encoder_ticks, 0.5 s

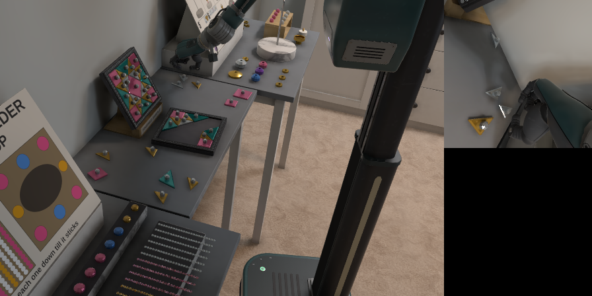R joints 67 74 -118 91 -1 -31 83, 473 -483 847, 7 -37 -93, 100 5 5, 14, tips 17 27 106, 18 67 108, 6 44 74, -10 40 66, -21 39 59. Torso joints 827. Base. Camera 333 1042 1640, -1 -80 -60, -100 -5 8
2812,2891,706,3079,2033,1700,2988,14,17,27,106,18,67,108,6,44,74,-10,40,66,-21,39,59,827,0,0,2048

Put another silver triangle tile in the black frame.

2749,2852,734,3000,1975,1716,3054,14,17,27,107,18,68,108,6,44,74,-10,40,66,-21,39,59,827,0,0,2048
